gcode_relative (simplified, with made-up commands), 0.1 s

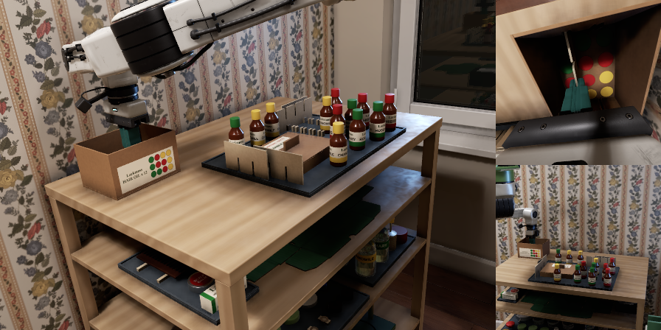R 897 123 69, 0 0 -100, 100 2 0, 2. Base. Camera 50 644 412, 64 -67 -38, -74 -66 -8

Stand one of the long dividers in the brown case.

G91 G1 X-0.2 Y0.8 Z-0.8 A0.0 B0.0 C0.0 S0.0
